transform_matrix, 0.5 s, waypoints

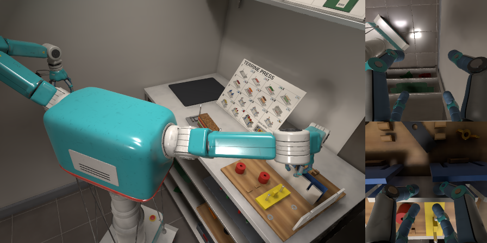R 285 -705 101, 1 -1 -100, -100 -8 -1, 34, tips 0 -24 123, 23 0 123, 0 23 123, -23 0 123. L 250 505 189, 0 0 -100, -7 100 0, 89, tips 0 51 123, 51 0 123, 0 -51 123, -51 0 123. Base. Camera -486 -428 831, 74 25 -62, 36 -93 6
right matrix: 0.079 -0.997 0.006 0.285 -0.997 -0.079 -0.006 -0.705 0.006 -0.006 -1.000 0.101; gripper: 0.034; thumb: 0.000 -0.024 0.123; index: 0.023 0.000 0.123; middle: 0.000 0.023 0.123; ring: -0.023 0.000 0.123
left matrix: -0.998 -0.070 -0.002 0.250 -0.070 0.998 0.003 0.505 0.001 0.003 -1.000 0.189; gripper: 0.089; thumb: 0.000 0.051 0.123; index: 0.051 0.000 0.123; middle: 0.000 -0.051 0.123; ring: -0.051 0.000 0.123
base: 0.000 0.000 0.000

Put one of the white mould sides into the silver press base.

right matrix: 0.080 -0.997 0.006 0.288 -0.997 -0.080 -0.006 -0.707 0.006 -0.006 -1.000 0.101; gripper: 0.015; thumb: 0.000 -0.015 0.122; index: 0.014 0.000 0.121; middle: 0.000 0.014 0.121; ring: -0.014 0.000 0.121
left matrix: -0.998 -0.070 -0.002 0.250 -0.070 0.998 0.003 0.505 0.002 0.003 -1.000 0.189; gripper: 0.090; thumb: 0.000 0.052 0.123; index: 0.052 0.000 0.123; middle: 0.000 -0.052 0.123; ring: -0.052 0.000 0.123
